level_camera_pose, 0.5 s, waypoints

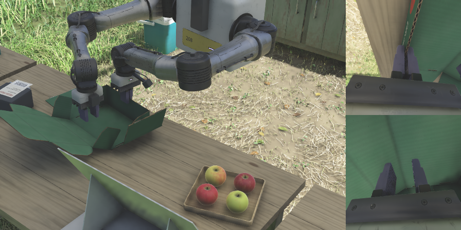R -275 976 1538, 0 100 0, 74 0 68, 32. L -155 966 1636, -1 100 0, -74 -1 -68, 3. Base. Camera 1846, 1 54 84, 100 -1 0
R431744634500600500574500568032 L461742659499600500426499432003 B500500500

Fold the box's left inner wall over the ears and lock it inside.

R424730631500600500574500568086 L466742644500600500427500432000
